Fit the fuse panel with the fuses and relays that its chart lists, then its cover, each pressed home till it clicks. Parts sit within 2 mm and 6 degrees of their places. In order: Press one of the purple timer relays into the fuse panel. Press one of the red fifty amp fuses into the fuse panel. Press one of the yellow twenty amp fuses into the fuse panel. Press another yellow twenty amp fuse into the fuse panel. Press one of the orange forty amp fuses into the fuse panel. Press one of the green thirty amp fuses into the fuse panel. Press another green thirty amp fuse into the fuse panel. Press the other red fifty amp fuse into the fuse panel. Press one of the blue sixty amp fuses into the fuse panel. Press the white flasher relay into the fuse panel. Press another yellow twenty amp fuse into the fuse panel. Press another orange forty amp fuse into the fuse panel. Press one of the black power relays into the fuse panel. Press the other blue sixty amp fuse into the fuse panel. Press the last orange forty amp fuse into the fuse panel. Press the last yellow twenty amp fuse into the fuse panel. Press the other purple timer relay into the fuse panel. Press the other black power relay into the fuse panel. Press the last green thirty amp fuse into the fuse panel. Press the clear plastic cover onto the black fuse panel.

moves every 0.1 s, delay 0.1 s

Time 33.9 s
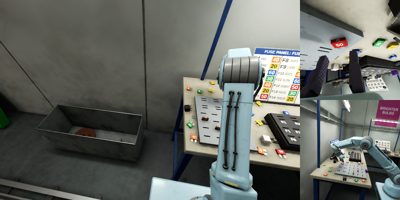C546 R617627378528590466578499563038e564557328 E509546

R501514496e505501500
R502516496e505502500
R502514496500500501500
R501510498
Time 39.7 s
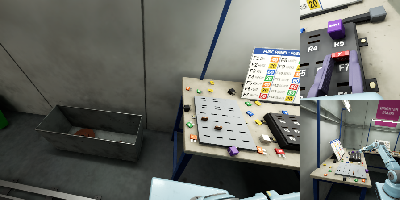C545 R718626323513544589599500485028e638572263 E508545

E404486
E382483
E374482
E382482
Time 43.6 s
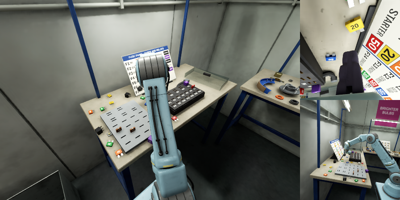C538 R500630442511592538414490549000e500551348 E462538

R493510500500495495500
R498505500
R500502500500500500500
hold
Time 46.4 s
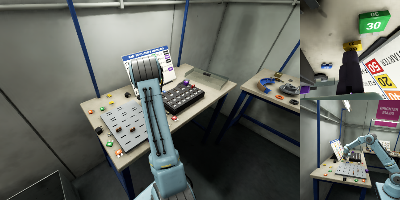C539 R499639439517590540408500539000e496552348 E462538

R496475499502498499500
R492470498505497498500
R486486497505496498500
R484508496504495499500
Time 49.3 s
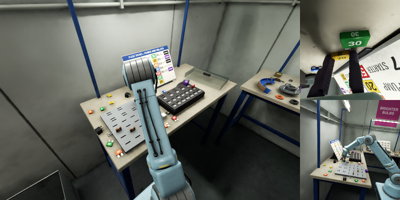C539 R493642440516587547406500533028e491554348 E462538

R507473500500506505500
R514465500500513512500
R526470500497522520500
R536480500494529527500
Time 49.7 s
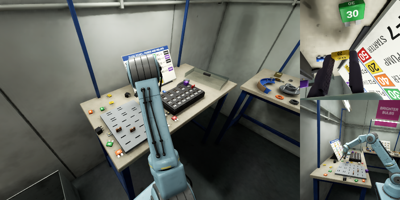C539 R496631440513588546410491543028e496549345 E462538

R542486500494532530500
R546488500494533530500
R551491502494531529500
R556493502495530528500
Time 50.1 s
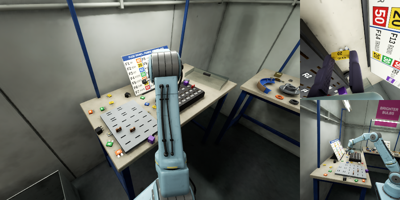C538 R513623440493593536449466579028e514547346 E462538

R559494502497528527500
R559494503498526527500
R558496504499526529500
R555497504500527531500
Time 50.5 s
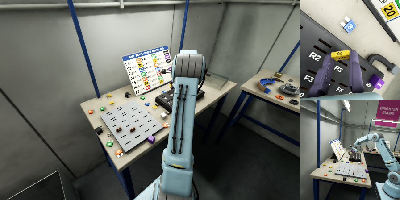C539 R539620441471587539504461592028e533550347 E462538

R550498504500527533500
R545499504500527534500e544515496
R540501504500525533500
R534502502501522529500
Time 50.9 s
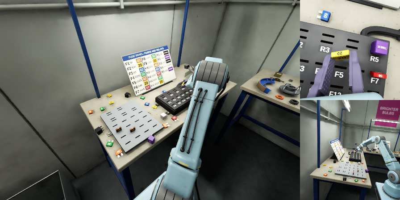C539 R561619443451568555557477579028e553556347 E462538

R522503502501515520500
R512503501500508511500
R505503501500504505500
hold
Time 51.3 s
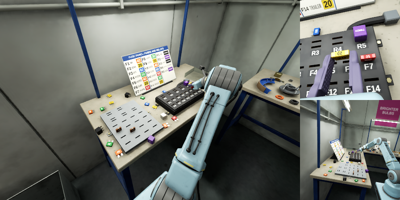C539 R572620444446550568578499563028e562561346 E462538

hold
hold
R500506500
R500512500500499499500
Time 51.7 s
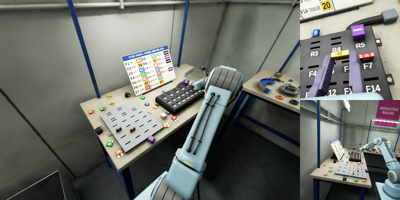C539 R572621444447550568579500562028e563561345 E462538

R500514500
R500512500
R500511500
R500512500499500500500
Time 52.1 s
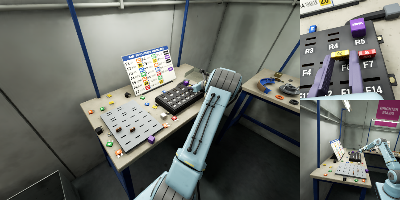C539 R572626444446550568578499562028e564563347 E462538

R500511500498500499500
R500512500
R500511500498500498500
hold
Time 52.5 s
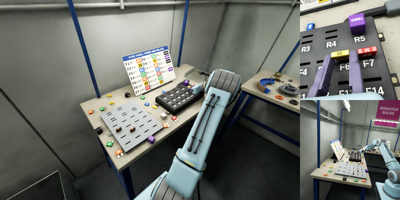C538 R572629445446550568578500562028e565565348 E462538

R500507500
hold
R500506500
R500503500499500500500
R500500500500500500510
R500499500500500500500
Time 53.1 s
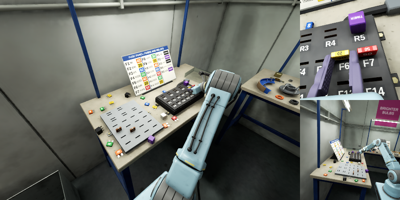C539 R572629444446550568578500562028e564565348 E462538

hold
hold
R500497499
R502493497
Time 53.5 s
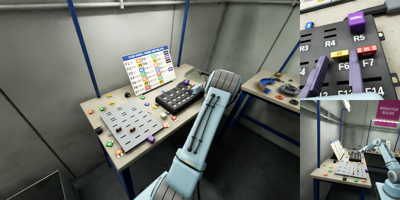C539 R572629444446551568578500562038e564565347 E462538

R504487495
R504474491500500499500
R498462487498499497500
R478458485492497496500
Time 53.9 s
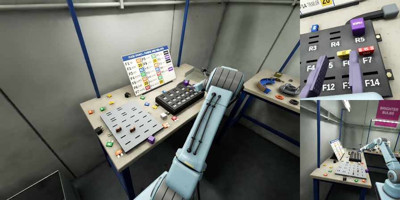C539 R573620441447551567578499562038e563561345 E462538

R458463485485496495500
R445471487480495495500
R440479488477495495500
R437486489476496495500
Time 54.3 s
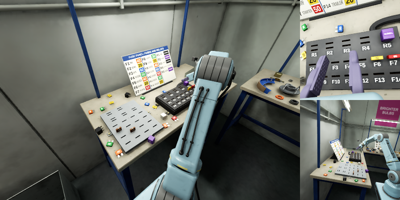C538 R555605435447569550574509567038e548548340 E462538

R435490489477497495500
R434493490478497495500
R435496491480497495500
R435499492483498494500
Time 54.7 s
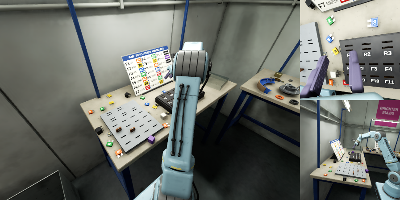C539 R526601430451585521572526564038e531545342 E462538

R434501492485499492500e467503507
R435503493486499491500
R436505493488500490500
R435508494489501489500
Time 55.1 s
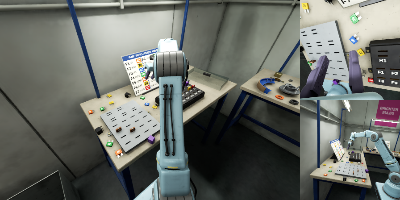C539 R497602426462592500575531559038e516547345 E462538

R436510494490502487500
R438514495491503486500
R438518494492503485500
R440523495493504484500
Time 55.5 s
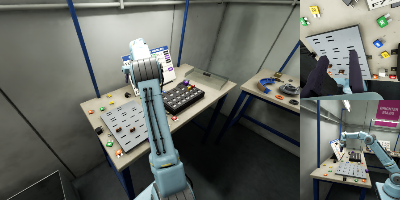C539 R469607424481597487582523552038e497554350 E462538

R443527496494505484500
R447534496495506485500
R454541496496506486500
R469541497496504489500
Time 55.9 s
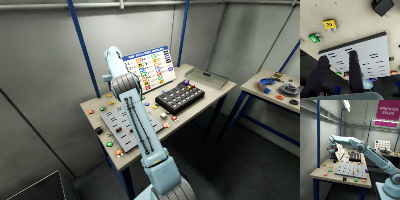C539 R445620422503598478590507543038e477572357 E462538

R483536499497502494500
R493525500498501497500
R497516499498500498500
hold
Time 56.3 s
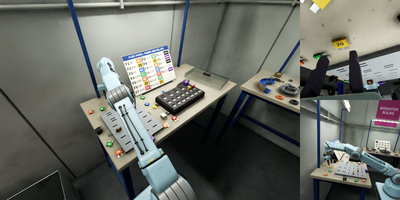C539 R438634421512596474591500540038e468589361 E462538

R500501500
hold
hold
R500507499500499500500
R500513498500498500500
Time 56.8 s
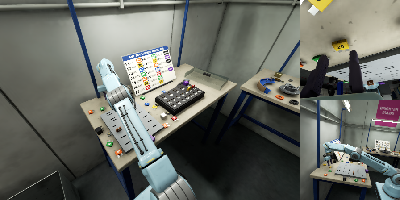C539 R438635421512596473591500541038e468590362 E462538

R500515497
R501513498
R501510498
R500506499
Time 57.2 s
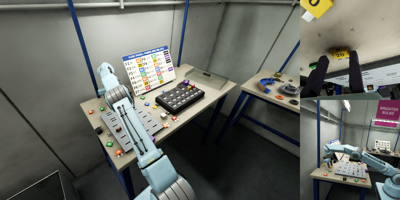C539 R438641420513596474591500542038e467588360 E462538

R500502499
hold
R500500500
hold
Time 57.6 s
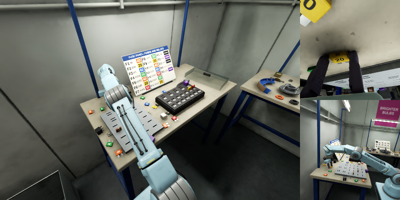C539 R438643419513596474591500542038e466588360 E462538

R500501500500500500462
hold
hold
R501500501
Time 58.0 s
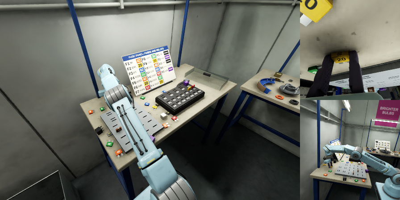C539 R438643419513596474591500542029e466588360 E462538

hold
R500500500
R500499500
R500494500
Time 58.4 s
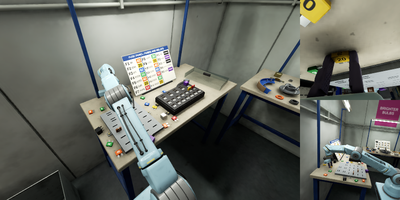C539 R438643420513596474591500542028e466588360 E462538

R501486500500500501500
R504472501502499504500
R510461502504499507500
R524454504505498511500
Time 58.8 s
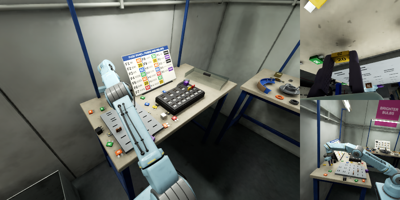C539 R439634420509597476590502543028e468584359 E462538

R537455506505497514500e538450488
R546461507506496516500
R551467507507495517500
R555473508508495517500
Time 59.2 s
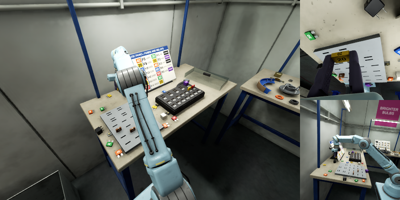C539 R456616423489598484586518549028e483564354 E462538

R558478508508495516500
R559482508509496515500
R560485509509497514500
R561488509509498512500
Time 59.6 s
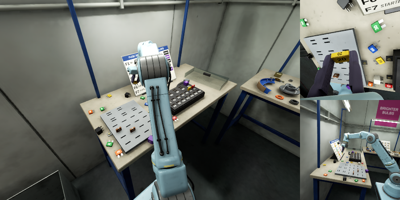C539 R482606426466594496576530557028e503551348 E462538

R561491509510499511500
R562493509511500510500
R563494509512500509500
R562497510513501507500
